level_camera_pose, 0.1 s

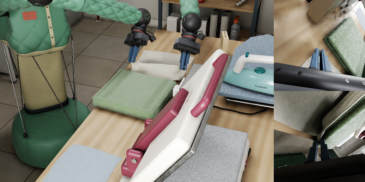R -44 889 1585, -23 70 -68, 68 -39 -62, 9. L 184 888 1509, -22 72 -66, -91 -40 -14, 5. Camera 957, -1 56 83, 100 2 0
R489722646477570432568461438009 L546722627478572434409460486005

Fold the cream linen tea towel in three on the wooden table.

R491726651477570432568462438009 L548725632479572434409460486007
